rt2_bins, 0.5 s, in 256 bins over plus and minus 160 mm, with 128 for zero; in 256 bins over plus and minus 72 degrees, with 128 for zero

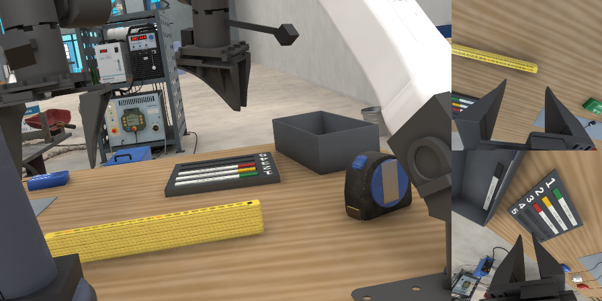R 502 -187 113, 21 7 -97, -81 58 -14, 20. L 261 49 107, -2 -3 -100, -1 100 -3, 75. Camera -226 -91 203, 97 -8 -22, -12 -98 -14

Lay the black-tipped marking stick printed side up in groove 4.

0 135 36 95 140 145 54 188 128 128 128 128 128 128 0
